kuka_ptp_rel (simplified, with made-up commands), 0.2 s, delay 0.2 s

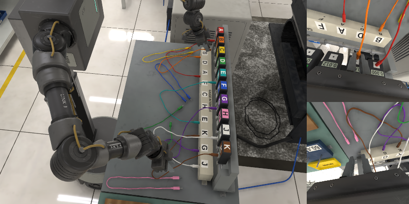R joints 73 68 -108 109 -32 -33 116, 507 -435 137, 50 0 -87, 0 100 0, 22. L joints 73 34 -87 86 -60 -35 131, 655 244 179, 49 0 -87, 1 100 0, 11. Torso joints 929. Base. Camera 473 -879 1178, -6 59 -81, 99 11 1

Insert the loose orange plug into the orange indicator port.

L: PTP_REL {A1 0.23, A2 -1.22, A3 0.14, A4 -3.47, A5 0.95, A6 1.27, A7 -2.22}
L: GRIP(0.0)
